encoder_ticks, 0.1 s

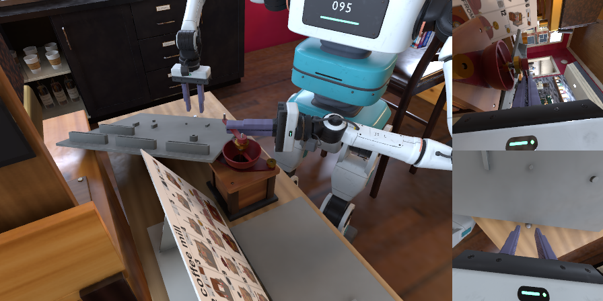R joints 65 97 -93 125 -105 66 6, 273 -428 828, 0 0 -100, 42 -91 0, 40. L joints 32 30 -73 114 -37 -19 -15, 442 -120 980, 57 -82 -1, 0 -1 100, 4. Torso joints 384. Base. Camera 932 274 1455, -57 -48 -66, -63 78 -3
2789,3155,985,3475,857,2795,2118,40,2408,2384,1222,3345,1624,1827,1882,4,384,0,0,2048

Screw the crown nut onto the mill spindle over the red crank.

2786,3152,983,3472,855,2791,2119,40,2407,2384,1222,3345,1624,1827,1883,4,384,0,0,2048
